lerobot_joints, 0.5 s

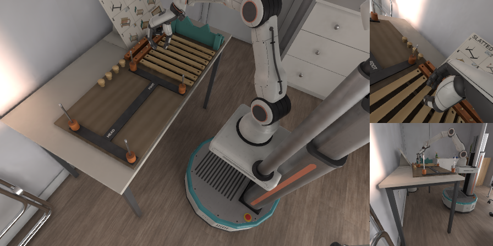R joints 19 30 85 23 61 -85, 709 -83 861, -8 8 -99, 85 52 -3, 31, tips 21 41 176, 33 93 178, 9 93 178, -14 57 94, -30 55 84. Torso joints 382. Base. Camera 60 635 1617, 27 -46 -84, -79 -61 8
{"j1.pos": 18.6, "j2.pos": 29.6, "j3.pos": 85.2, "j4.pos": 22.9, "j5.pos": 60.8, "j6.pos": -85.5, "grip.pos": 23, "thumb_x.pos": 21.5, "thumb_y.pos": 40.6, "thumb_z.pos": 176.4, "index_x.pos": 33.2, "index_y.pos": 92.7, "index_z.pos": 177.7, "middle_x.pos": 8.9, "middle_y.pos": 92.8, "middle_z.pos": 177.7, "ring_x.pos": -13.9, "ring_y.pos": 57.0, "ring_z.pos": 93.9, "little_x.pos": -29.8, "little_y.pos": 55.1, "little_z.pos": 84.3, "t1.pos": 381.6, "forward.pos": 0.0, "left.pos": 0.0, "turn_left.pos": 0.0}

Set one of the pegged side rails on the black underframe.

{"j1.pos": 17.4, "j2.pos": 42.0, "j3.pos": 64.8, "j4.pos": 14.5, "j5.pos": 53.3, "j6.pos": -61.8, "grip.pos": 22, "thumb_x.pos": 20.8, "thumb_y.pos": 40.1, "thumb_z.pos": 176.5, "index_x.pos": 33.3, "index_y.pos": 93.1, "index_z.pos": 178.0, "middle_x.pos": 8.8, "middle_y.pos": 93.0, "middle_z.pos": 178.0, "ring_x.pos": -14.0, "ring_y.pos": 57.8, "ring_z.pos": 93.5, "little_x.pos": -29.5, "little_y.pos": 55.1, "little_z.pos": 84.3, "t1.pos": 381.6, "forward.pos": 0.0, "left.pos": 0.0, "turn_left.pos": 0.0}
